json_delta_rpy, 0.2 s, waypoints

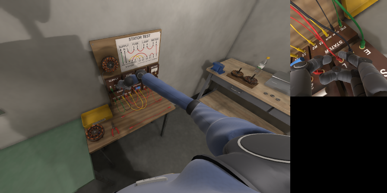R 928 -76 278, 69 21 -70, 22 86 47, 0, tips 0 -32 170, 15 8 176, -15 -25 120. Base. Head -20 45. Camera 134 -33 930, 66 -23 -72, -34 -94 0

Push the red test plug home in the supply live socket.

{"arm": {"position": {"x": -31.7, "y": -8.6, "z": 20.3}, "rotation": {"roll": 0.1, "pitch": 0.4, "yaw": 0.5}, "thumb": {"thumb_x": 0.0, "thumb_y": 0.2, "thumb_z": 0.0}, "index": {"index_x": 0.0, "index_y": -1.5, "index_z": 1.6}, "middle": {"middle_x": 0.0, "middle_y": -0.2, "middle_z": 0.4}}, "head": {"pan": 0.5, "tilt": -0.1}}
